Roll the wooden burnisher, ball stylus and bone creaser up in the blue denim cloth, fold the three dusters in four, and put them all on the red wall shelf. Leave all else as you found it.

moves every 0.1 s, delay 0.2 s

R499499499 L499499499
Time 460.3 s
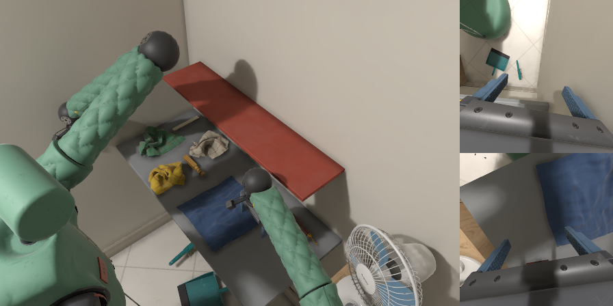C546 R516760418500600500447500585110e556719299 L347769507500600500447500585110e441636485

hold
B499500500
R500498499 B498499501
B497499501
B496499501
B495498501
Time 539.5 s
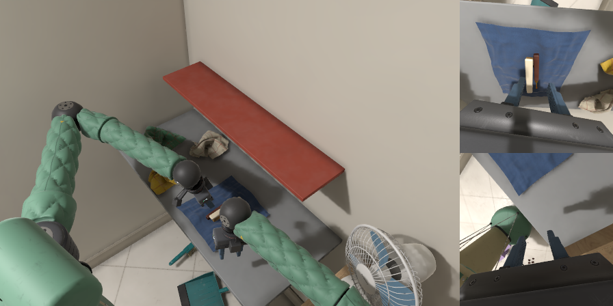C546 R496761388493600494597508524044e579705294 L476765445526594521451494587045e351706491

R492499508 L493499508 B501488500
R492499507 L493499508 B501488500
R493498506 L493498506 B501490500
R494498506 L494498506 B501491500
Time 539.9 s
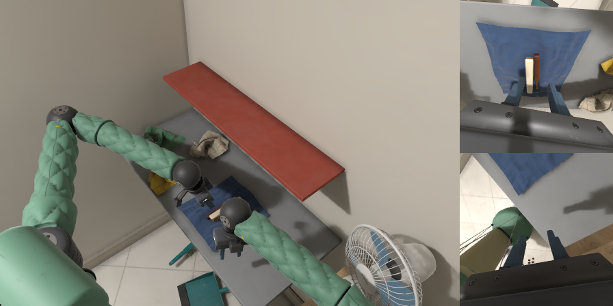C546 R497761388493600494597508524044e582705296 L477765445526594521451494587045e348706485

R495499505 L495498505 B500492500
R495499504 L495498504 B500493500
R496499503 L496498503 B501494500
R497498502 L497498502 B501496500
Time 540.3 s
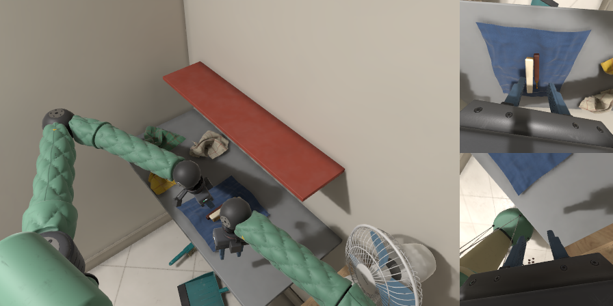C546 R496761388493600494597508524044e583705296 L477765445526594521451494587045e346706481

B500497500
R498499500 L499499500
L499498499
hold
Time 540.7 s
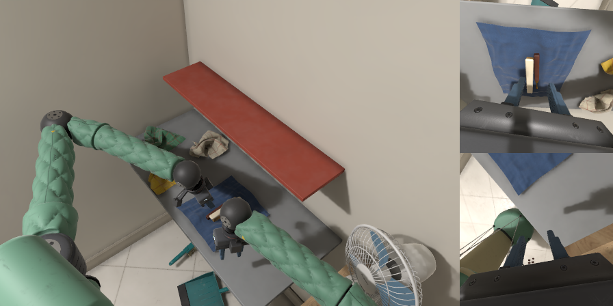C546 R497761388493600494597508524044e583705297 L477765445526594521451494587045e346706479

hold
hold
hold
hold
Re499502502 Le502499501
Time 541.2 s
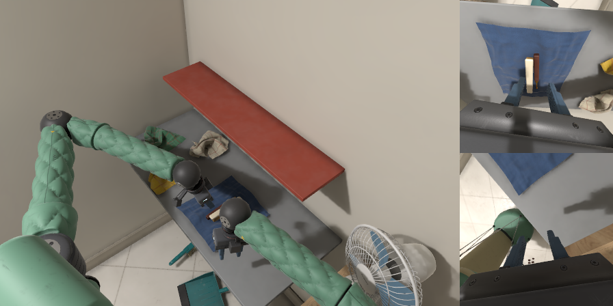C546 R496761388493600494597508524044e583705297 L477765445526594522451494587045e346706479

R499499499e499500502 L499499499e503497501
Re499499502 Le503494501
Re499498502 Le503493501
R500499498e499497501 Le504491501
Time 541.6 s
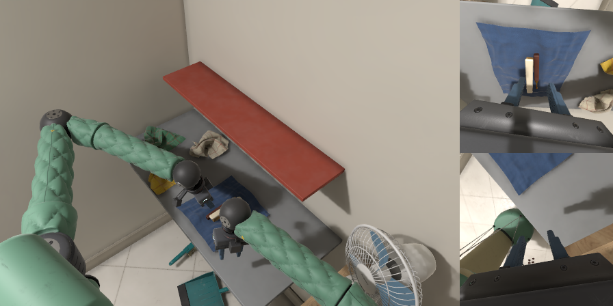C546 R496761388493600494597508524044e583705297 L476765445526594522451494587045e346705479

R500500498e499496501 L500499498e504489502
Re499495502 Le504488501
Re499496502 Le504488501
Re498495501 Le504488501
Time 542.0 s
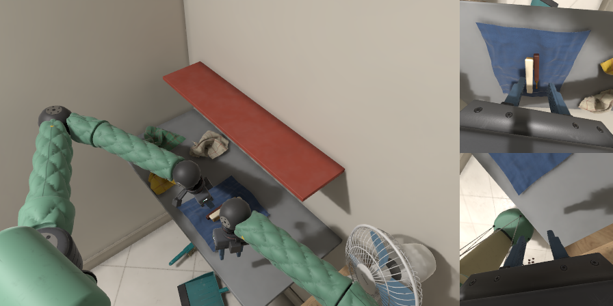C546 R496761388493600494597508524044e583702297 L477765445526594522451494587045e346701479

Re498494502 Le505487501
Re498492502 Le506485501
Re498492502 Le506484502
Re498494502 Le506486501
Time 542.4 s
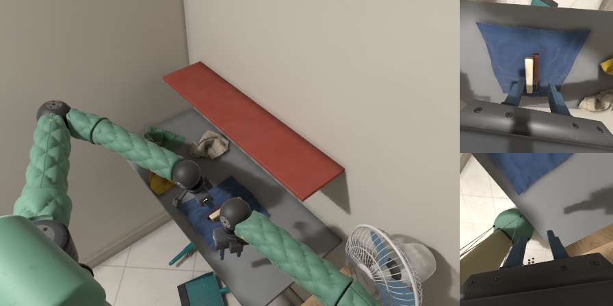C546 R496761388493600494597508524044e583699297 L477765445526594522451494587045e347696479

Re498494502 Le506487501
Re498494502 Le506487501
Re498495502 Le506488501
Re498495501 Le506489501
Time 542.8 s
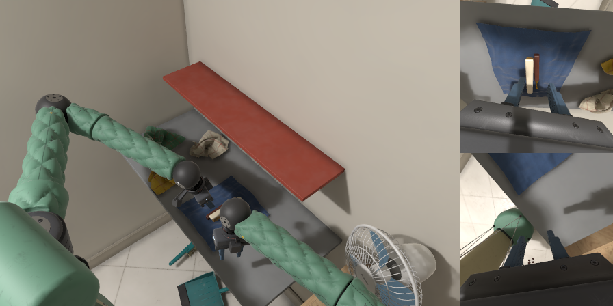C546 R496761388493600494597508524044e583695297 L477765445526594522451494587045e348689479

Re497493502 Le507488501
R499498498e497492502 Le507486501
Re497493502 Le507487501
Re498495502 Le507489501
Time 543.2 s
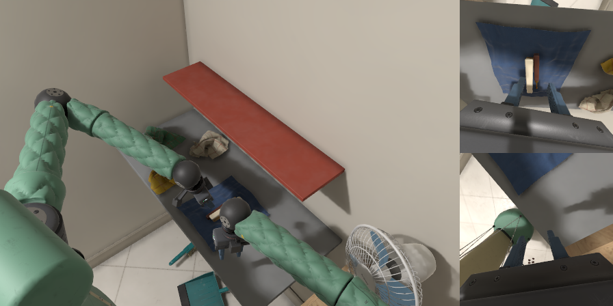C546 R496761388493600494597508524044e582692297 L477765445526594522451494587045e349683479

Re498497502 Le506493501
R500498499 L500498499
Re499499502 Le504497501
hold
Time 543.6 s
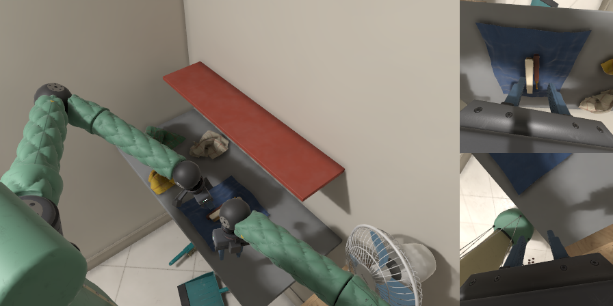C546 R496761388493600494597508524044e582689297 L477765445526594522451494587045e351679480

hold
L499498498
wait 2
R500499500500499500500 L498497500500501500500
R500499502500496500500 L496496503500502500500
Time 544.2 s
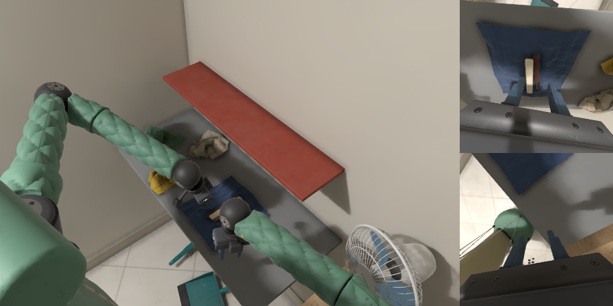C546 R496761388493600494597508524044e581688297 L477765445526594522451494587045e351678480

R499500505501492500500 L493495508500504501500
R498500508502488499500 L490493512500506502500
R499501510502486499500 L487491516500508502500
R499501511501485499497 L485491518500509502500
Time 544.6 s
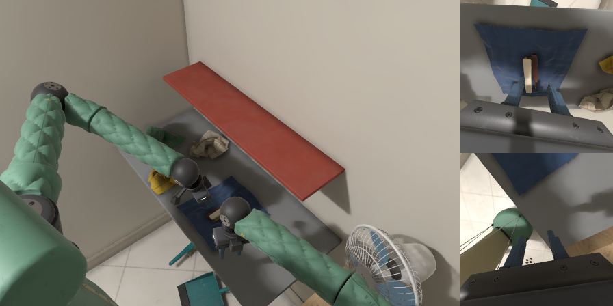C546 R496761389493600494595508529044e581688298 L475764447526594521453494588045e348677479

R500502512501484499500 L485491519499510502500
R499502512502483499500 L485491519499510502500
R500501512502483500500 L485491519500509502500
R500501512502483500500 L484490518500509503500
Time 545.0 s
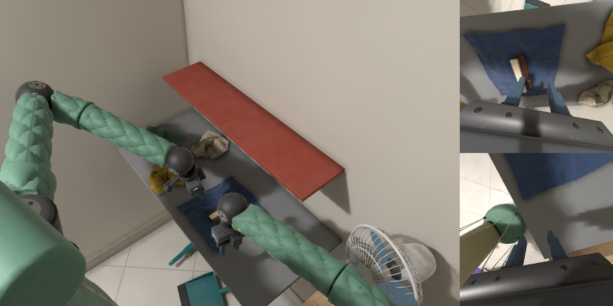C546 R496762395496600495587506549041e579687303 L469761454526595516465493594045e338674476

R499501512502483499500 L484490518500510503500
R499502512502483499497 L485491519500510502500
R499501513502483499500 L484491519500509502500
R499501512502483499496 L484491519500509502500
